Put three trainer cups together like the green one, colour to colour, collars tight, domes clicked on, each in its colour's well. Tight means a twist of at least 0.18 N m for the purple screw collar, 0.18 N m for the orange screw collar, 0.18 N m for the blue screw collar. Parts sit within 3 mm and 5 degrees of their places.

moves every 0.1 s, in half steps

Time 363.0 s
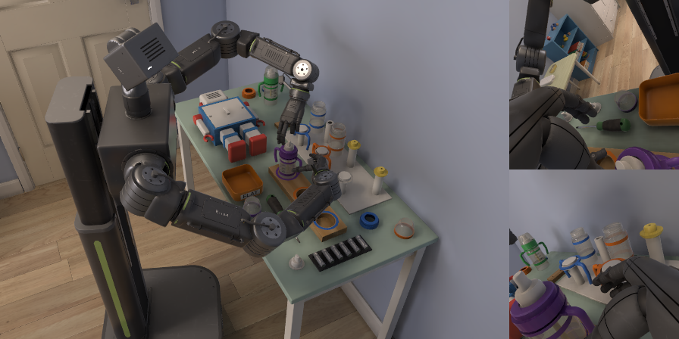C542 R539759549436548560568500573081t513493604i518585605m503586605r489586602l476584588e502732450 L523734555501600500545499589074t513504605i519417605m505417605r492467553l482467549e474684615

R520406478473494470500 L431504419500508500500l500500501e505492493
R508398480470494467500 L424538410500508500500l500500501e509506493
R501398470468494466500 L420560408500510500500r500499501e518516488
R498410452469494464500 L422576409497510501500e528524479
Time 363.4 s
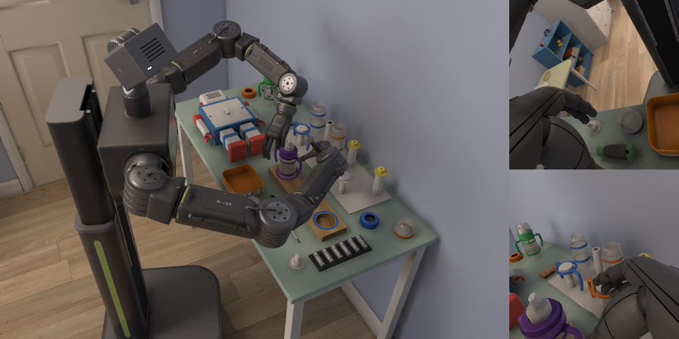C542 R541744545445568548566500575081t513493604i518585605m503585605r489586602l476584588e508715444 L511740541501600501549499587074t513504605i519417605m505417606r492466555l482467550e475684613

R497428432469494464500 L425584412497510501500e532526474
R497448415471494465500 L428592416497508501500r500500501
R496464406471492465500 L432598422498508499500
R497476400471492465500 L442602434498508499500
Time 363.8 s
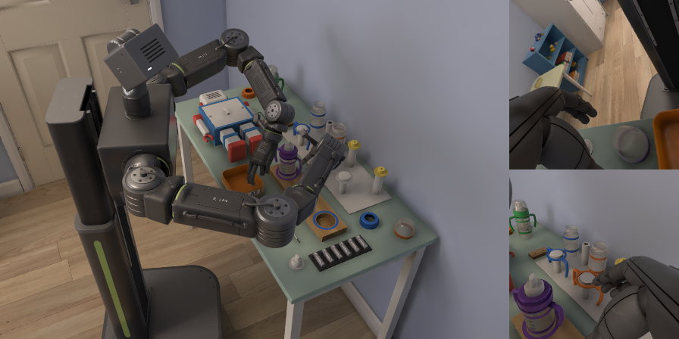C542 R541736531459585534563499578081t513493604i518585605m503585605r489586602l476584588e508701434 L500755528500600501554499584074t513504605i519417605m505417606r492466556l482467550e480688609

R497484400469492464500 L455600450498508499500e538546459
R497490400469492464500 L470578467e528536468
R497494400472494463500 L483548483500504500500e516524481
R495498397472494463500
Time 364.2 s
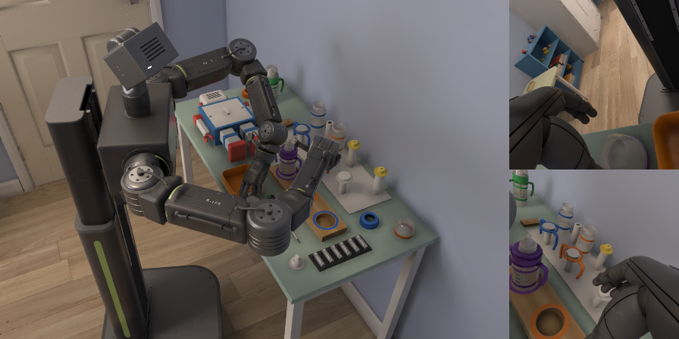C542 R542735514477596518560499580081t513493604i518585605m503585605r489586602l476584588e504693422 L495767523500600500556500583074t513504605i519417605m505417606r492466556l482467550e485694603

R495498399472494463500
R496502406473494466500
R496508417476494469500
R496508440481494477500
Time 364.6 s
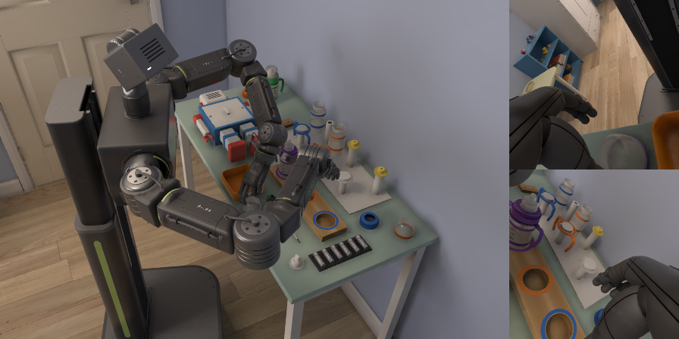C542 R542736498496600504558499582081t513493604i518585605m503585605r489586602l476584588e498690411 L495768523500600500557500582074t513504605i519417605m505417606r492466556l482467550e485695603

R496506466
R497502486
hold
hold
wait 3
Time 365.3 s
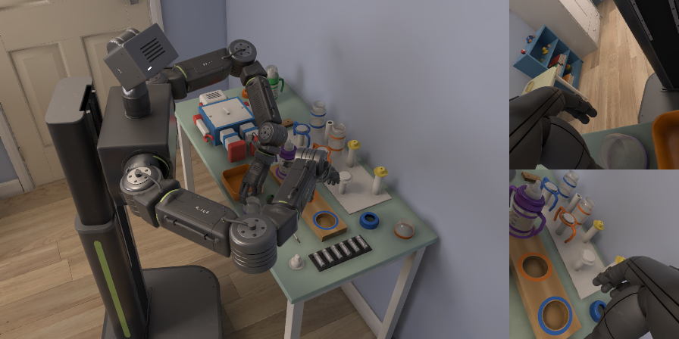C542 R542736495500600500557500583081t513493604i518585605m503585605r489586602l476584588e496690409 L495768523500600500557500582074t513504605i519417605m505417606r492466556l482467550e485695603

R499500502
L497500501
hold
R497498501501500498500
Re501494503
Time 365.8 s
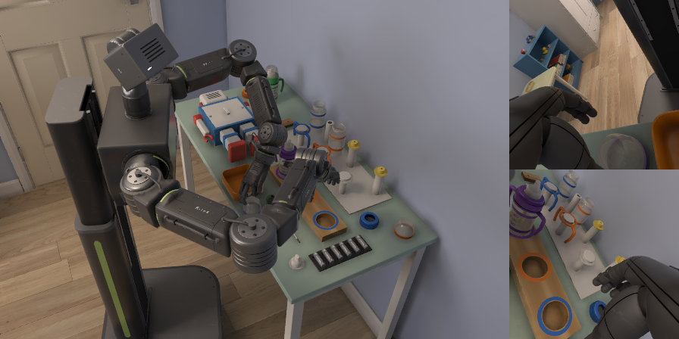C542 R542737495500600500556500583081t513493604i518585605m503585605r489586602l476584588e496690409 L495768523500600500557500582074t513504605i519417605m505417606r492466556l482467550e485695603

R497498501
hold
L498502499
L500516496
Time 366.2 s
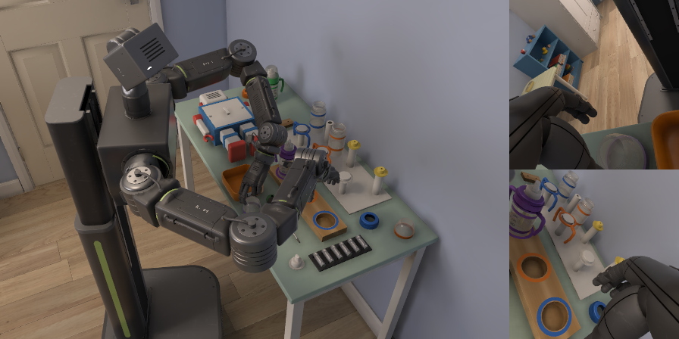C542 R542737495500600500557500583081t513493604i518585605m503585605r489586602l476584588e496689409 L495768523500600500557500582074t513504605i519417605m505417606r492466556l482467550e485695603

L500532494t499498500i500504500m500503500
L500552494t499496500i500505500m500504500
L500562496i500505500m500504500
L498558499t500497500i501505500m500505500
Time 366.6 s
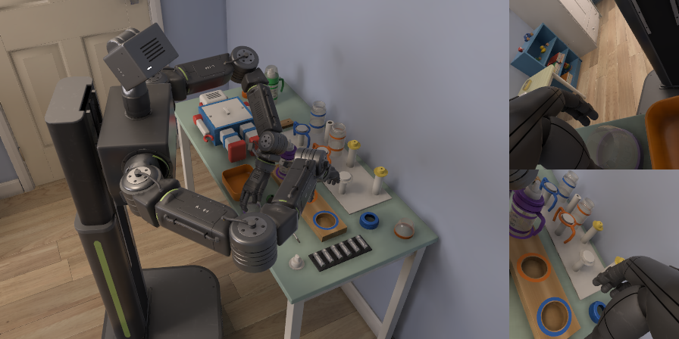C542 R542737495500600500557500583081t513493604i518585605m503585605r489586602l476584588e496689409 L496776522500600500557500582065t512500605i519423605m505421605r492466556l482467550e487700601

L498542499t500497500i501505500m500505500e506522490
L497526501i500505500m500505500
L497516501t500497500i500505500m500505500
Li500505500m500505500
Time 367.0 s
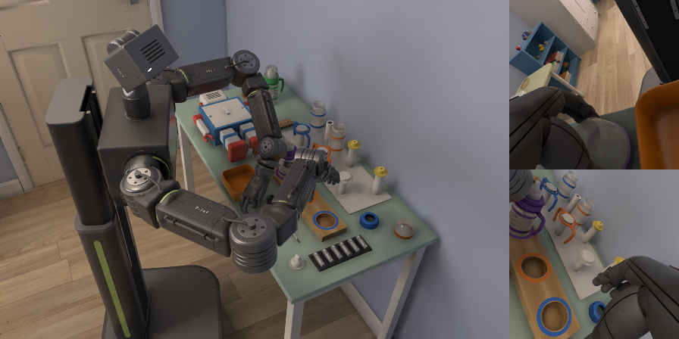C542 R542737495500600500556500583081t513493604i518585605m503585605r489586602l476584588e496690409 L496781522500600500557500582056t513497605i520429605m505428606r492466556l482467550e487702600

Lt500498500i500505500m500505500
Lt500498500i500505500m500505500
Lt500502500i500499500m500505500
Lt500498500i500501500m500501500
Lt500491500i499504500m500502499r500500498l500500499
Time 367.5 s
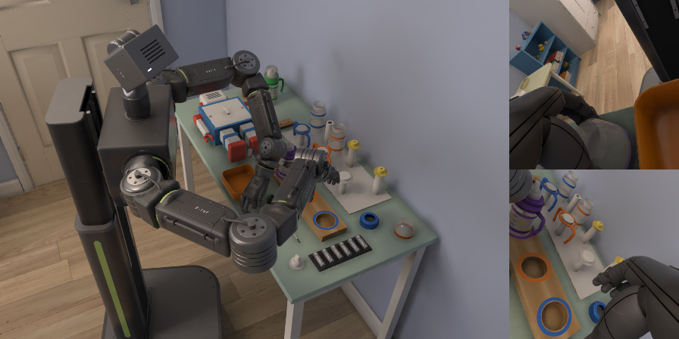C542 R542737495500600500557500583081t513493604i518585605m503585605r489586602l476584588e496690409 L496781522500600500557500582053t513498605i520432605m505432606r492466556l482467550e488703600

L498476499500494500500t501484500i499507500m500505499l500500498
L499440502500484500500t501484499i499507499m500507498r500500497l501500498
L502404505498472499500t501485499i500509499m500508498l501500498e478438534
L506380511498462499500m500509498r500500498l501500498e465424544
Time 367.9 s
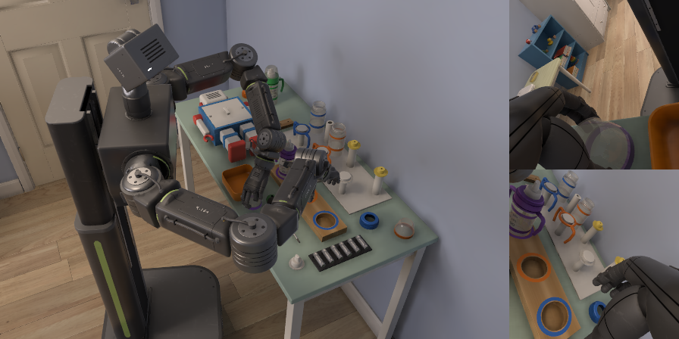C542 R543736495500600500557500583081t513493604i518585605m503585605r489586602l476584588e496689409 L496771522500600500548500588048t513494605i520433605m505433605r492466553l483467547e486698603

L512370518500456500500t500486499m500508499r500500498l500500498e458416546
L518368526500454500500i499508499r500500498l500500498e449424547
L527370536499452502500e439426551
L537376549499452502500t501485499r500500498l500500498
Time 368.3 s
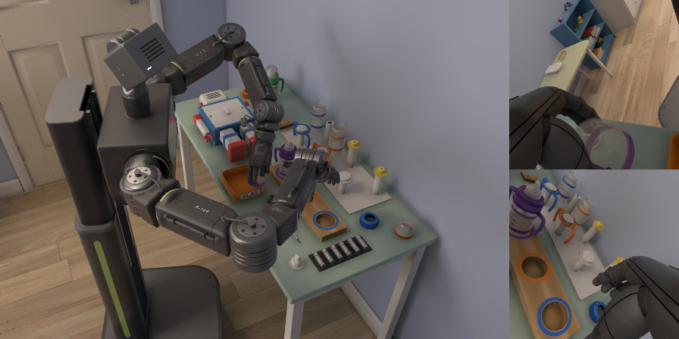C542 R542737495500600500556500583081t513493604i518585605m503585605r489586602l476584588e496689409 L500750527500600500523500597047t512494605i520434605m505434605r492467550l483467545e478684611

L547386560499452502500
L557398572500454500500
L566414582500454500500r500499498l500499499
L572428591500454500500e446484534
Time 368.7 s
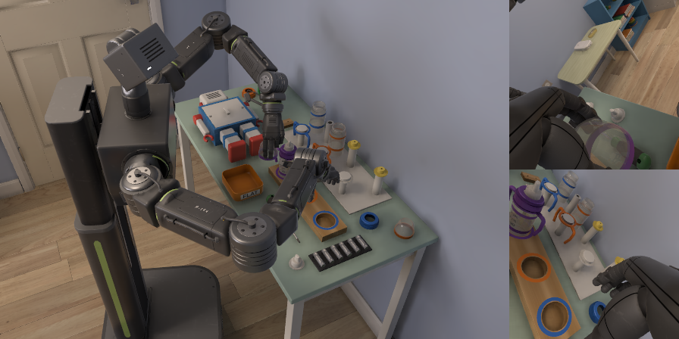C542 R542737495500600500556500583081t513493604i518585605m503585605r489586602l476584588e496689409 L510734539500600500497500600047t513494605i520434605m505434605r492466548l482467544e467678618

L578446597500452500500e456488525
L580464603500454500500
L573494593502456501500
L562530578503458499500r499499499l500499499
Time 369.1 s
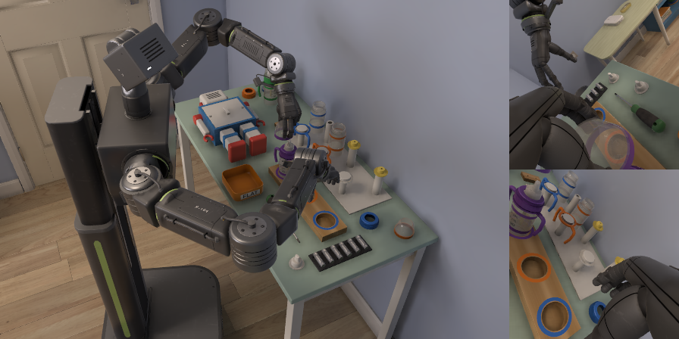C542 R542737496500600500557500583081t513493604i518585605m503585605r489586602l476584588e496689409 L522729554499600499472501596047t513494605i520434605m505434605r492466548l482466543e460678623

L543560556503464499500
L524582531503474499500
L509576514501484498500e506520502
hold
